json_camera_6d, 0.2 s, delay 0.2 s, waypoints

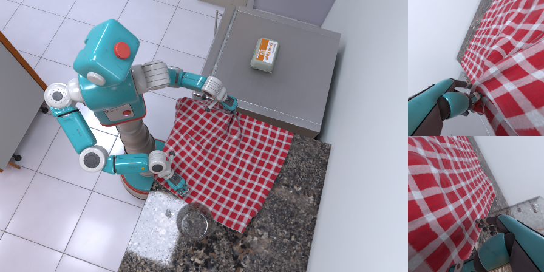R -94 181 1195, -8 44 89, 85 50 -17, 63, tips 10 -7 81, 14 70 82, 3 70 83, -8 70 80, -18 67 68. L 100 -101 1286, 3 25 97, -91 -39 12, 0, tips 15 -43 78, 16 -50 82, 4 -23 79, -8 -35 80, -18 -36 72. Camera 2122, 3 -36 -93
{"right": {"position": [-0.094, 0.181, 1.195], "rotation": [0.524, -0.744, 0.415, 0.848, 0.502, -0.172], "gripper": 0.063, "thumb": [0.010, -0.007, 0.081], "index": [0.014, 0.070, 0.082], "middle": [0.003, 0.070, 0.083], "ring": [-0.008, 0.070, 0.080], "little": [-0.018, 0.067, 0.068]}, "left": {"position": [0.100, -0.101, 1.286], "rotation": [-0.405, 0.888, -0.217, -0.914, -0.386, 0.124], "gripper": 0.000, "thumb": [0.015, -0.043, 0.078], "index": [0.016, -0.050, 0.082], "middle": [0.004, -0.023, 0.079], "ring": [-0.008, -0.035, 0.080], "little": [-0.018, -0.036, 0.072]}}

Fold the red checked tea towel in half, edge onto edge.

{"right": {"position": [-0.096, 0.183, 1.205], "rotation": [0.535, -0.740, 0.408, 0.841, 0.512, -0.174], "gripper": 0.063, "thumb": [0.010, -0.008, 0.081], "index": [0.014, 0.070, 0.082], "middle": [0.003, 0.070, 0.083], "ring": [-0.009, 0.071, 0.080], "little": [-0.018, 0.069, 0.067]}, "left": {"position": [0.100, -0.101, 1.287], "rotation": [-0.405, 0.888, -0.219, -0.914, -0.389, 0.117], "gripper": 0.000, "thumb": [0.017, -0.066, 0.055], "index": [0.014, -0.031, 0.077], "middle": [0.004, -0.018, 0.076], "ring": [-0.008, -0.036, 0.080], "little": [-0.018, -0.037, 0.072]}}
